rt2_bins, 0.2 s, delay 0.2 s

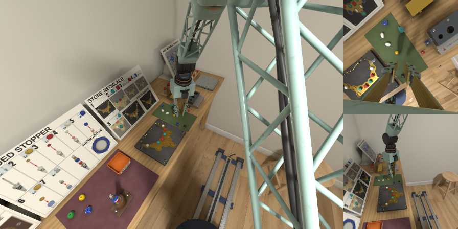R 578 514 77, -2 2 -100, 72 -69 -2, 26. Camera 46 251 730, 56 34 -75, 52 -85 0

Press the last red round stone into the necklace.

0 157 122 128 127 127 121 217
